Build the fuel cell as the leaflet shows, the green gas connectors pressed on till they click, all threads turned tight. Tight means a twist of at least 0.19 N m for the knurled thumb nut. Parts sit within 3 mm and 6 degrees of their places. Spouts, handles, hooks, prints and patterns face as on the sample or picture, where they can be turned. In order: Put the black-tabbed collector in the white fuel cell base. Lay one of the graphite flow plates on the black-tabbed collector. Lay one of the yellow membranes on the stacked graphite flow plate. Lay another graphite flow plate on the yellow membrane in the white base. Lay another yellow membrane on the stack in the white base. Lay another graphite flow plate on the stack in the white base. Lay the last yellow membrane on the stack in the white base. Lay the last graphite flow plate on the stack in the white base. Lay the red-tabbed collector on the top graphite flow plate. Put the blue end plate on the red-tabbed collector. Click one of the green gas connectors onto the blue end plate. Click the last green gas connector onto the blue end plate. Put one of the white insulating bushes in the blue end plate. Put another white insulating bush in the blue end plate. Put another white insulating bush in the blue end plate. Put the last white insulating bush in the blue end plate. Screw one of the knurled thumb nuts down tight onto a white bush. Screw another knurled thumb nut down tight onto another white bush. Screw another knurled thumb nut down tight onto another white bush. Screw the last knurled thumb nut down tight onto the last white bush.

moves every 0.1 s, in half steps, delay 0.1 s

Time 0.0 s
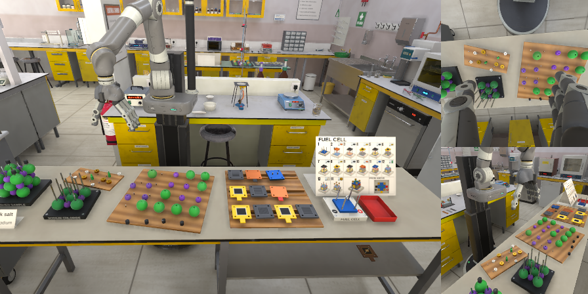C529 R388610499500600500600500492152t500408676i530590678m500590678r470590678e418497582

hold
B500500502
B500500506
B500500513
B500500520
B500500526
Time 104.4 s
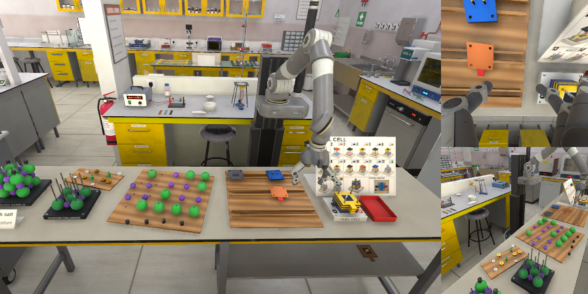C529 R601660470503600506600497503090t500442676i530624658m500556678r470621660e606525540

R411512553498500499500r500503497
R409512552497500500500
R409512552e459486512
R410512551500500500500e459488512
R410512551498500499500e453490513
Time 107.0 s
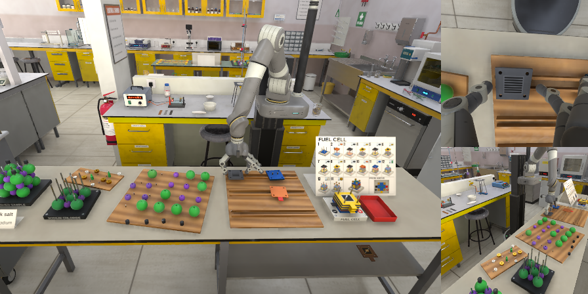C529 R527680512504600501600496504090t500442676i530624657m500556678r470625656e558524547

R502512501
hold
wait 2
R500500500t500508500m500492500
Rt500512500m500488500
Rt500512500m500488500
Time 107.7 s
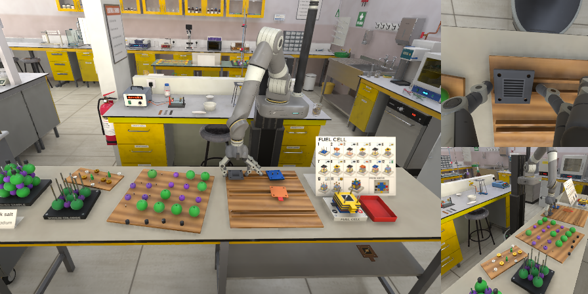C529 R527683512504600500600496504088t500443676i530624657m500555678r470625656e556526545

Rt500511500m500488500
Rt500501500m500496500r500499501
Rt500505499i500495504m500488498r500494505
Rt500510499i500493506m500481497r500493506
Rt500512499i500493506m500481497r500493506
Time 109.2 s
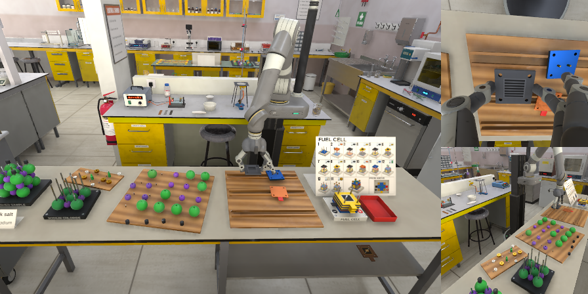C529 R548666500504600500600496504073t500451676i530600674m500546678r470600675e574517549

R592486449500500500500
R595484448
R596484451i500499501r500497501e559504491
R594484453
R596484454
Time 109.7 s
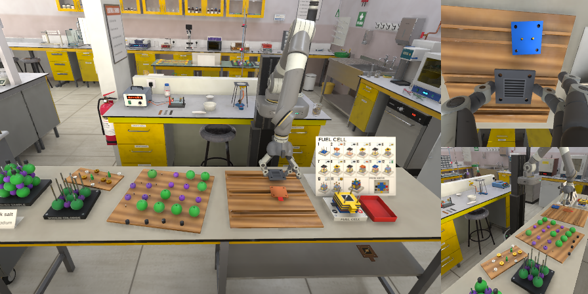C529 R575662486503600501600497504072t500451676i530595676m500546678r470598675e590517546

R598486455r500497501
R598486455
R598484458
R597484460e551514495
R599484461e554518495
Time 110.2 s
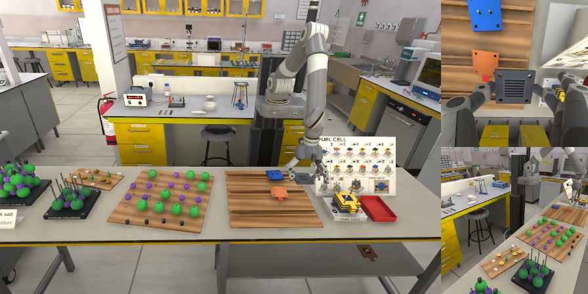C529 R602658474503600501600497504072t500451676i530595677m500547678r470594676e604520544

R601486460
R600486462
R597484462
R599484464
R595490466
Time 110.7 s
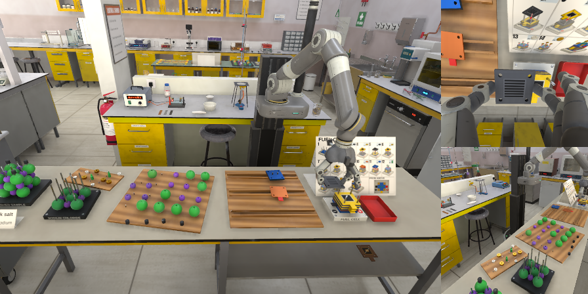C529 R630654463503600501600497504073t500451676i530595677m500547678r470594676e618526542

R584500470
R557510477
R524516491
R504514498
R497508500e507504500
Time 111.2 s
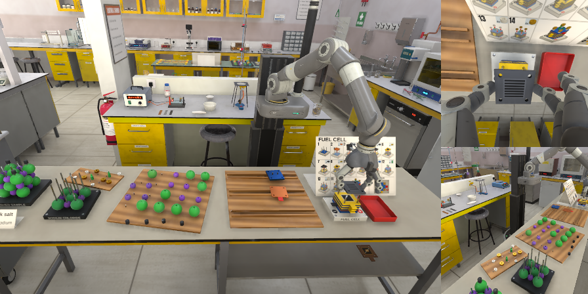C529 R646656457503600501600497504073t500451676i530595677m500547678r470594676e626534539

R498504499e506502502
hold
hold
hold
hold
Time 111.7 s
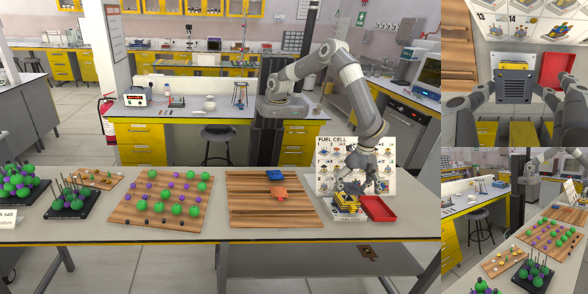C529 R646657457504600500600496504073t500451676i530595677m500547678r470594676e627535539

R499506502
R499512502
R497516500
R498514499
R500512500
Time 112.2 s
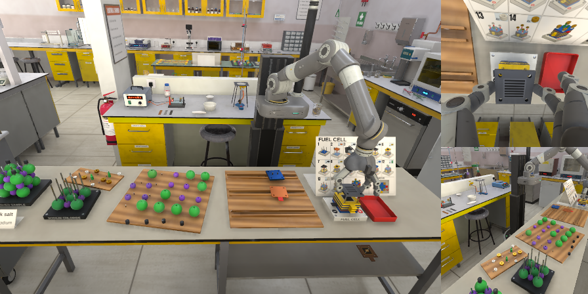C529 R646660457504600500600496504073t500451676i530595677m500547678r470594676e627536538

R502508501
R500504500
hold
hold
hold
R499506502
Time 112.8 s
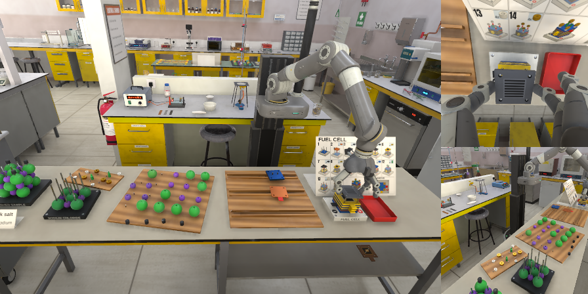C529 R646661457504600500600496504073t500451676i530595677m500547678r470594676e627537537

R499514502
R499524502500500497500
R500530500
R500528500
R500520500498500499500
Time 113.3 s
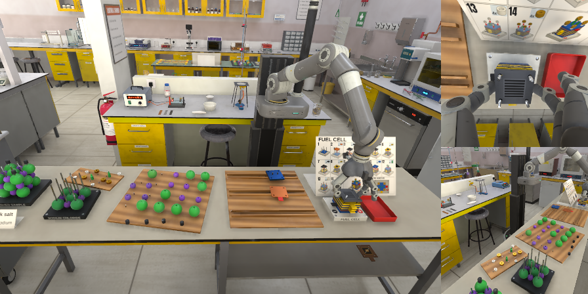C529 R646667457505600500600495504073t500451676i530595677m500547678r470594676e626539536

R500510500
hold
hold
R500498500t500510499m500485498
R500494500t500503500m500495500
R500478500t500499500m500501500
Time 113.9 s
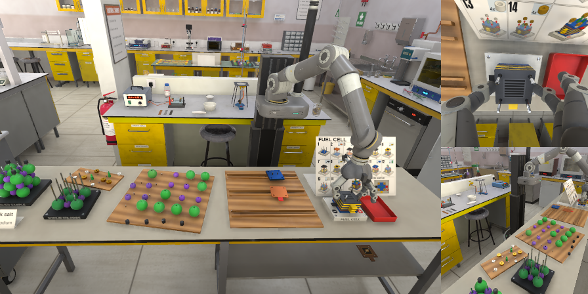C529 R646669457505600500600495504073t500451676i530595677m500547678r470594676e626541535

R497462500500502500500t500498500m500502500
R493448502500508500500t500497501m500503500
R486444505502516501500t500496501m500504500
R470458507502526501500t500482501i500515492m500518500r500514493
R455480514503534500500t500482500i500517491r500517491
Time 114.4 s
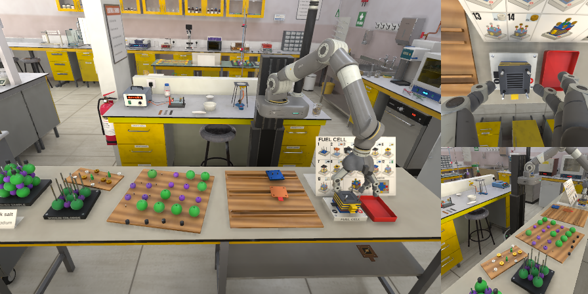C529 R644658458505600499600495498080t500447676i530595677m500550678r470594676e625534539

R445498517503536500500i500517490r500517490e494484511
R441506516502536501500t500493499i500513491r500516489
R444512516503536502500t500499499i500510492r500514490
R444512516503536502500t500500499i500509492r500510492
R444514518502536501500i500507494r500506495
